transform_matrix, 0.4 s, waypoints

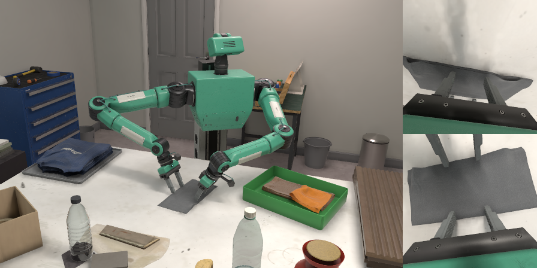R 422 -317 825, 31 33 -89, 72 -70 -1, 62. L 512 -226 826, -31 -32 -89, 72 -69 0, 62. Base. Camera 1968 -614 1687, -90 24 -35, 25 97 2
right matrix: 0.627 0.717 0.306 0.422 0.638 -0.697 0.327 -0.317 0.448 -0.010 -0.894 0.825; gripper: 0.062
left matrix: 0.617 0.723 -0.311 0.512 0.647 -0.691 -0.323 -0.226 -0.448 -0.002 -0.894 0.826; gripper: 0.062
base: 0.000 0.000 0.000

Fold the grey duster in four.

right matrix: 0.627 0.717 0.305 0.423 0.638 -0.697 0.328 -0.315 0.448 -0.010 -0.894 0.819
left matrix: 0.617 0.723 -0.311 0.509 0.647 -0.691 -0.323 -0.229 -0.449 -0.002 -0.894 0.819
